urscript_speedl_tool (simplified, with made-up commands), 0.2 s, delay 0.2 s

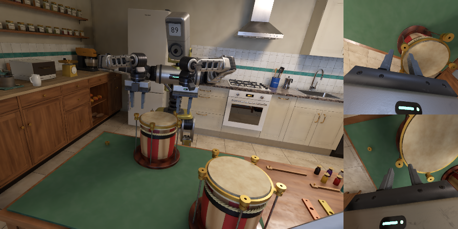R -140 284 825, 0 100 0, 99 0 -13, 39. L 76 280 787, 0 100 0, -100 0 5, 38. Base. Camera 572, 3 36 93, 100 -8 0

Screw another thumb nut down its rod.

right: speedl(in_tool([0.001, -0.002, 0.020, 0.00, 0.00, 0.00]), a=5)
right: rq_move(165)
left: speedl(in_tool([0.003, 0.009, 0.025, 0.01, -0.03, -0.17]), a=5)
left: rq_move(166)
set_base([0.000, 0.000, 0.00])
